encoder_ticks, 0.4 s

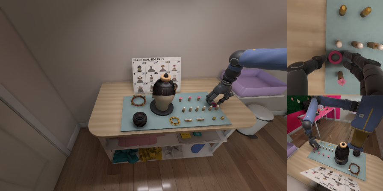R joints 108 42 -126 87 -67 14 28, 849 -399 40, 0 1 -100, -26 96 1, 48, tips 0 -36 176, 15 34 178, -15 35 178. Torso joints 584. Base. Camera 139 10 657, 73 15 -66, 20 -98 -1
3273,2531,619,3035,1284,2211,2364,48,0,-36,176,15,34,178,-15,35,178,584,0,0,2048

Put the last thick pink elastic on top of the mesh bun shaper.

3264,2531,620,3031,1290,2206,2364,47,0,-36,177,15,34,178,-15,34,178,584,0,0,2048
